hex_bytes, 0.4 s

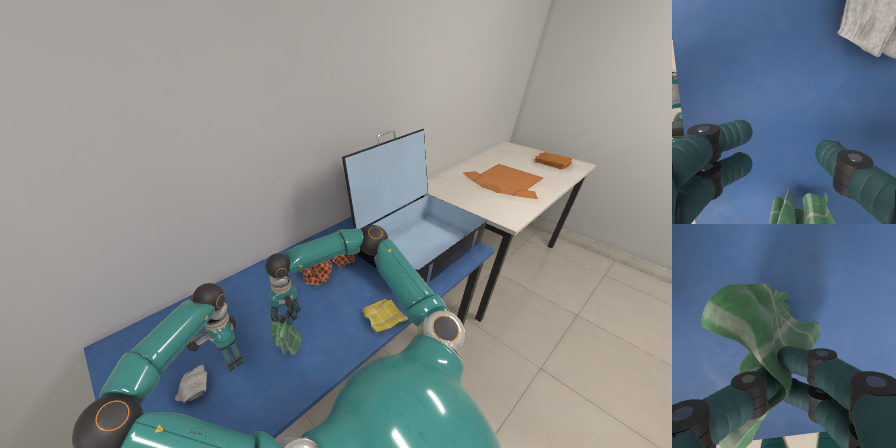R -175 851 704, 0 100 1, 82 -1 58, 0, tips 0 -7 145, 12 4 146, -12 4 146. L -312 808 541, 0 100 1, -65 -1 76, 40, tips 0 29 146, 12 -28 146, -12 -28 146. Base. Camera 1011, -1 56 83, 100 1 0

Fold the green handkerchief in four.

800800800800800800FFF800800800800800800800800800800800800800800800AEF800800800800800800800800800800800800
